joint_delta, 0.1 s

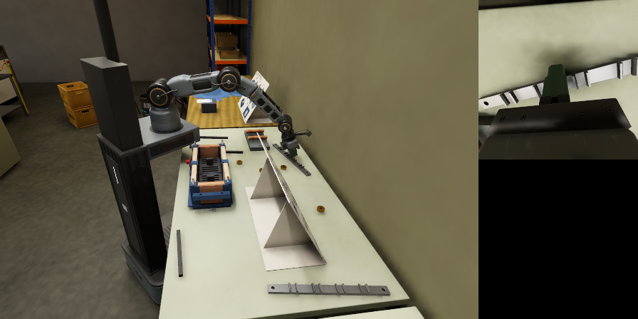R joints 45 71 63 11 27 -23, 521 -442 28, 30 -18 -94, -51 -86 1, 0. Torso joints 579. Base. Camera -512 -1057 682, 61 60 -51, 71 -71 2

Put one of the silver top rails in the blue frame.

R499503503499500501500 B500500500
